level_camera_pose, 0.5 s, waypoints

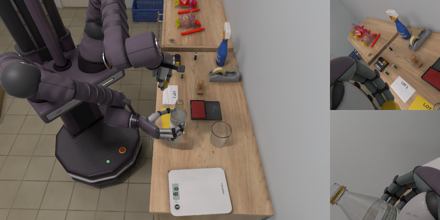R 42 725 510, 93 0 38, 38 0 -93, 54, tips 15 7 140, 21 76 141, 4 77 141, -13 77 136, -28 74 120. L -7 582 556, 0 100 0, -29 0 -96, 23, tips 15 -23 139, 21 -61 141, 4 -61 141, -12 -55 136, -27 -58 121. Camera 884, -1 80 60, 100 1 0
R510681377593500538538500407054t500500500i500500500m500500500r500500500l500500500 L498645389500600500471500404023t500500500i500500500m500500500r500500500l500500500

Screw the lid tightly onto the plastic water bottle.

R490681371592500539539500408040t502528496i500483496m500490498r501496499 L480646372499600499472499404008t501480495i499515495m501509496
